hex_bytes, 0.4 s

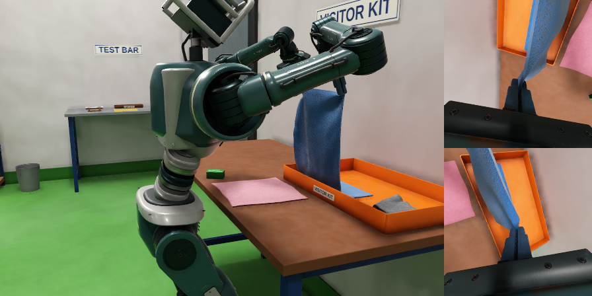R 380 60 1191, 38 87 30, 87 -45 21, 2. L 301 62 1436, 38 88 29, -87 44 -20, 3. Base. Camera 434, 0 20 98, 100 1 0

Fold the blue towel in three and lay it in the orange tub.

781906B5B7BB7FF7F7FFF86C700B6585480380BFFF800800800
